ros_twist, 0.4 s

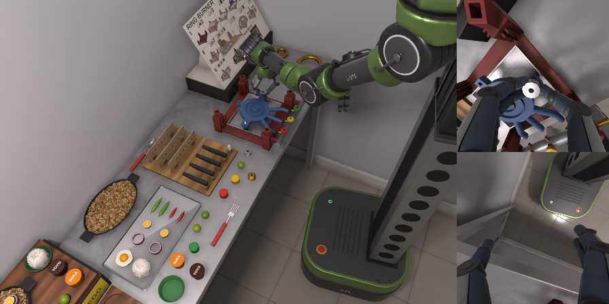R 214 -283 867, 1 0 -100, -35 94 -1, 126, tips 0 -74 145, 12 73 147, -12 73 146. L 501 -168 937, 14 7 -99, -85 -51 -15, 16, tips 0 17 145, 12 -15 146, -12 -18 146. Base. Camera 212 880 2011, 25 -54 -80, -95 -30 -9

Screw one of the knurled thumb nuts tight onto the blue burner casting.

right_twist: {linear: {x: 0.000, y: 0.000, z: 0.000}, angular: {x: 0.00, y: 0.00, z: 0.00}}
right_gripper: {position: 0.126}
right_thumb: {thumb_x: 0.000, thumb_y: 0.000, thumb_z: 0.000}
right_index: {index_x: 0.000, index_y: 0.000, index_z: 0.000}
right_middle: {middle_x: 0.000, middle_y: 0.000, middle_z: 0.000}
left_twist: {linear: {x: 0.001, y: 0.005, z: 0.002}, angular: {x: 0.01, y: 0.00, z: -2.08}}
left_gripper: {position: 0.002}
left_thumb: {thumb_x: 0.000, thumb_y: 0.000, thumb_z: 0.000}
left_index: {index_x: 0.000, index_y: 0.000, index_z: 0.000}
left_middle: {middle_x: 0.000, middle_y: 0.000, middle_z: 0.000}
cmd_vel: {linear: {x: 0.000, y: 0.000}, angular: {z: 0.000}}
